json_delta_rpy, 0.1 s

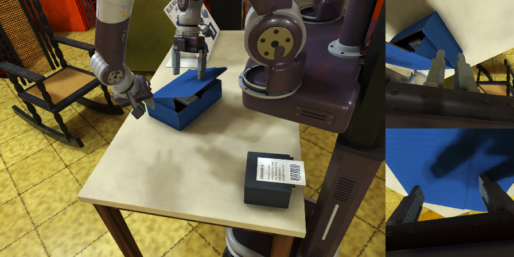R 401 19 152, -6 34 -94, -100 2 7, 94. L 421 221 148, 12 -50 -86, 76 60 -24, 20. Base. Camera -104 690 634, 46 -60 -66, -84 -53 -11

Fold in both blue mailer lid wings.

{"right": {"position": {"x": 1.6, "y": 0.0, "z": 1.3}}, "left": {"position": {"x": 14.4, "y": 1.5, "z": 1.4}, "rotation": {"roll": 2.8, "pitch": 0.3, "yaw": -5.1}, "grip": 0.15}}
